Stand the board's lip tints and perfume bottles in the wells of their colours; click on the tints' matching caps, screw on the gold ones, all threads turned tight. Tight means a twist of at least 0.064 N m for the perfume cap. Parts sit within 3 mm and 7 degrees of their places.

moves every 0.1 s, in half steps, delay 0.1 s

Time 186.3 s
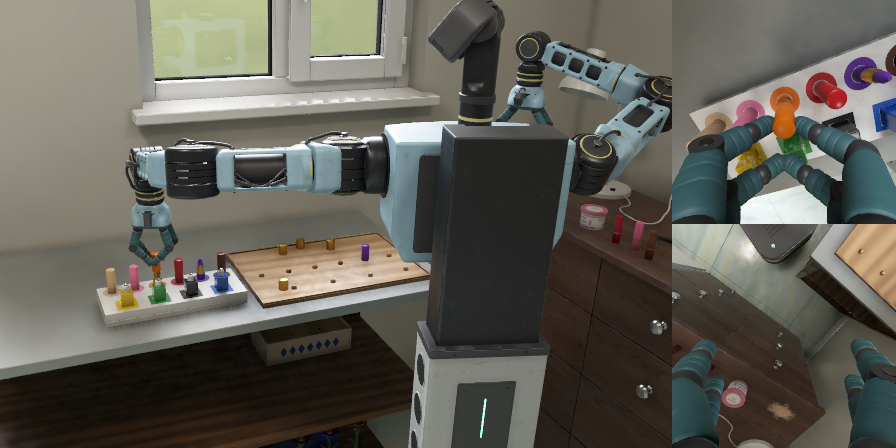C521 R614606672500600500412500548112t519434631i519566631m481566631r481434631e672574627 L404666616500600500600500506012t519514629i519486630m481495626r481505626e440594551

L502512499
L502512499
L502512499
L502512499
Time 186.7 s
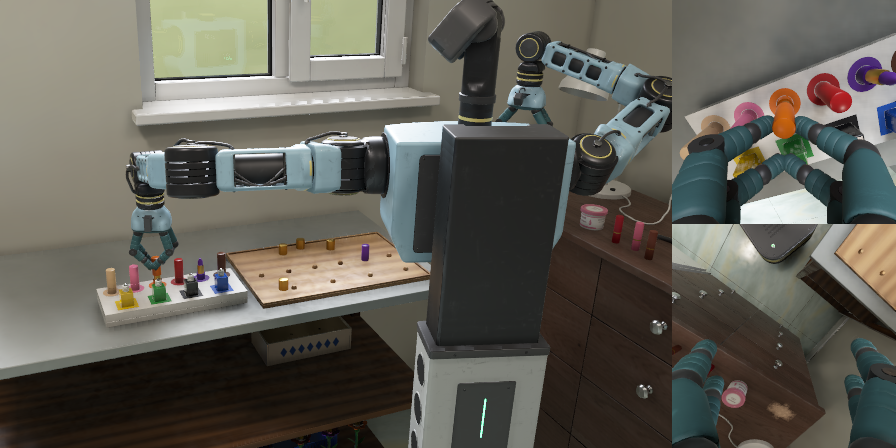C521 R614606672500600500412500548112t519434631i519566631m481566631r481434631e672574627 L403668617500600500600500506012t519514629i519486630m481495626r481505626e440594552

L501512497i500538474
L501514497
hold
L504506498
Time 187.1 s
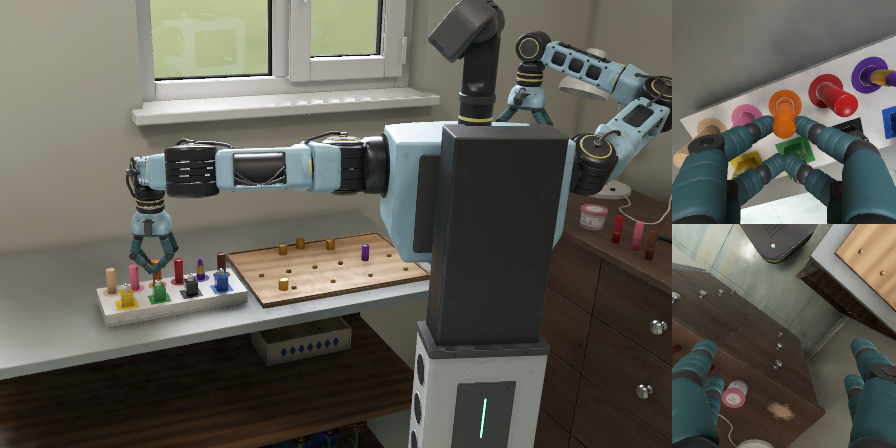C521 R614606672500600500412500548112t519434631i519566631m481566631r481434631e672574627 L403670617500600500600500506012t519514629i519486630m481495626r481505626e440594552

hold
hold
hold
L502500499500500500500
hold
